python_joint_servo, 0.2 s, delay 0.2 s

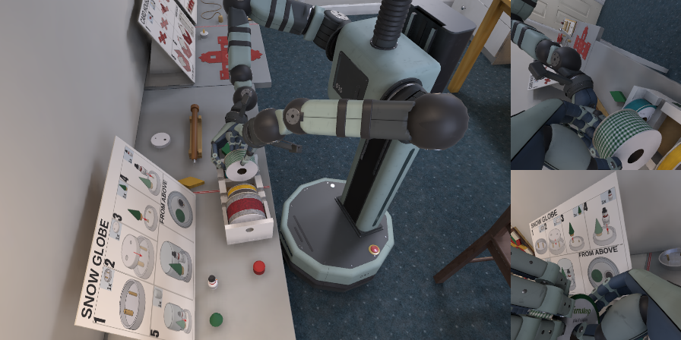R joints 110 29 49 117 -8 30 15, 504 62 139, 4 95 -31, 97 -10 -20, 24, tips 12 20 105, 18 57 106, 3 57 105, -11 50 102. L joints 142 36 42 111 18 -30 -106, 476 86 184, 34 -2 -94, 17 98 4, 37, tips 13 -15 104, 18 -64 105, 3 -65 105, -10 -59 102. Torso joints 651. Base. Camera 653 647 839, -23 -59 -77, -93 36 0
right.servo_j([1.926, 0.513, 0.858, 2.048, -0.144, 0.529, 0.257])
right.gripper.move(0.024)
right.move_thumb(0.012, 0.020, 0.105)
right.move_index(0.018, 0.057, 0.106)
right.move_middle(0.003, 0.057, 0.105)
right.move_ring(-0.011, 0.050, 0.102)
left.servo_j([2.475, 0.625, 0.740, 1.944, 0.310, -0.516, -1.854])
left.gripper.move(0.037)
left.move_thumb(0.013, -0.015, 0.104)
left.move_index(0.018, -0.064, 0.105)
left.move_middle(0.003, -0.065, 0.105)
left.move_ring(-0.010, -0.059, 0.102)
torso.move(0.651)
base.move(0.000, 0.000, 0.000)

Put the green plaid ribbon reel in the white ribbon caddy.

right.servo_j([1.925, 0.514, 0.858, 2.048, -0.146, 0.527, 0.255])
right.gripper.move(0.035)
right.move_thumb(0.013, 0.014, 0.105)
right.move_index(0.018, 0.063, 0.106)
right.move_middle(0.003, 0.063, 0.105)
right.move_ring(-0.010, 0.057, 0.102)
left.gripper.move(0.022)
left.move_thumb(0.013, -0.023, 0.103)
left.move_index(0.018, -0.057, 0.104)
left.move_middle(0.003, -0.061, 0.105)
base.move(0.000, 0.000, -0.001)
